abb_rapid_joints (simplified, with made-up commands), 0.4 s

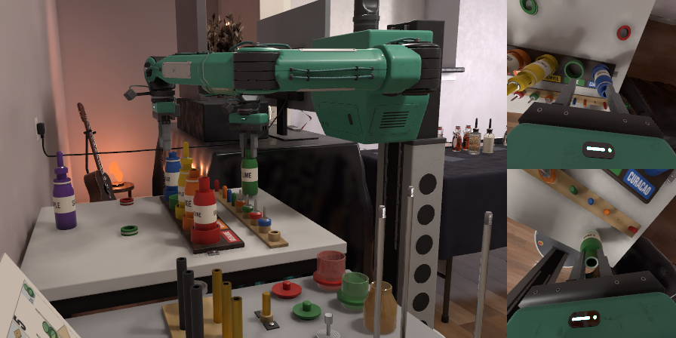R joints 86 40 -92 135 -96 89 -124, 376 -123 140, 0 0 -100, 64 -77 0, 23. L joints 90 -2 -88 67 89 -92 68, 628 -119 184, 0 0 -100, 0 -100 0, 58. Torso joints 622. Base. Camera 825 1175 368, -33 -92 -20, -94 34 -1
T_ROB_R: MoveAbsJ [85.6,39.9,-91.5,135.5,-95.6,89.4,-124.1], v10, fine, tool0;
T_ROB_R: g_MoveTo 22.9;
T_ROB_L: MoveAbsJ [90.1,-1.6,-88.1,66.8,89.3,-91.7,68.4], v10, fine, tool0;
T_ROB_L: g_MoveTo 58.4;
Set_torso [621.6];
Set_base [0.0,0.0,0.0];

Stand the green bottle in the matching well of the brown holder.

T_ROB_R: MoveAbsJ [90.0,37.3,-87.3,125.5,-88.4,92.0,-119.2], v300, fine, tool0;
T_ROB_R: g_MoveTo 0.0;
T_ROB_L: MoveAbsJ [87.9,5.4,-90.1,65.0,88.2,-88.8,59.6], v300, fine, tool0;
Set_torso [628.7];
Set_base [0.1,0.0,0.0];
